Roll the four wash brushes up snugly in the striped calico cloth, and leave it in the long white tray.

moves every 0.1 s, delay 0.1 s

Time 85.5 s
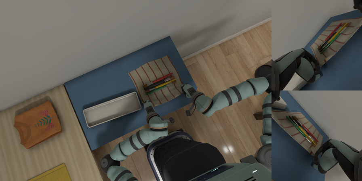C580 R563752292497600507460492591000t514532589i516543591m505537553e644694288 L516753271497600507540508409000t514469590i516458591m506463553e470734203

R494489513 L493488513500499500500
R489485525500499500500 L488484523499498500500m500500499
R485487534 L485488532
R482493538499499500500 L482493537
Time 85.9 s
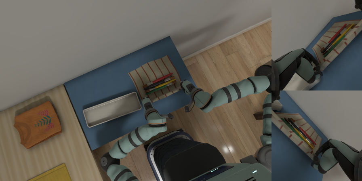C580 R560748300497600507459493591000t514532589i516543591m505538553e643692289 L512749278497600506542507409000t514469590i516458591m506462553e470729208

R481499540 L481499539500500500500
R482503539500500500500e482504503 L481503539500500499500
R483506537500500500500e479505503 L482506536
R484509533 L484509532
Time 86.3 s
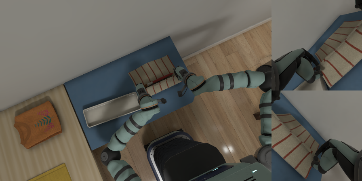C580 R552749317498600505459495591000t514532589i516543591m505538553e635693290 L504749296498600504542505409000t514469590i516458591m506462552e472725215

R487514527 L487514526
R491517519 L491517519
R495517512 L494516511
R497512507 L497512506
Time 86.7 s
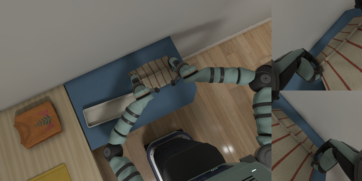C580 R546756328498600504458495591000t514532589i516543591m505538553e629698290 L499756307498600505542505409000t514469590i516458591m506462552e475725218

R498505502 L499505502
hold
hold
hold
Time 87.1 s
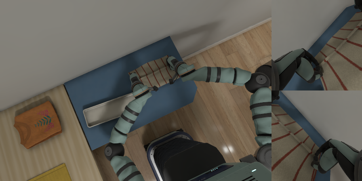C580 R546759330497600505458494591000t514532589i516543591m505538553e628699290 L498759308498600505542506409000t514469590i516458591m506462552e475725218

L500499499
hold
R501498499t501508497i501493496 Lt502492496i502508495m500500501
R501496499t500501499i500501498m500500502 L501496499t501498498i500500498m500500504
R500493500t500492501i498511500m500498506 L500493499t500507501i499488500m500501504
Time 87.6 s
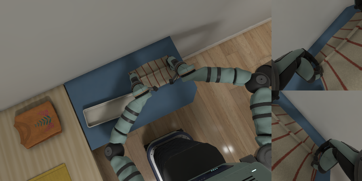C580 R546758330497600505458494591000t515532589i517543591m505538553e629699290 L498759308498600505542506409000t514469590i516458591m506463554e475725218

R499490502t499488501i497516500m500499506 L499490501t500511501i498483500m499501507
R498488505t499488501i497514501m500500505 L498488505t499512502i498484501m499500504
R496489511501500500500t500493501m500500505 L496489511501500501500t500507501i499492501m500500505
R495493516502500501500 L494493515502500501500t500502499m500500503
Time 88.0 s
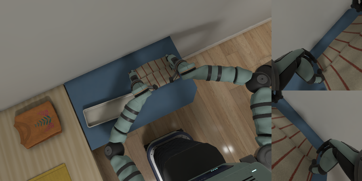C580 R545754333497600505459494591015t514520590i514559591m505537561e627697290 L497755311497600506542506409016t514480591i514441592m505463560e476722220

R494498518m500500502 L493498516t500500499
R493500517 L494500515
R494501512501500500500 L495501511
R497500506 L496500506501500501500
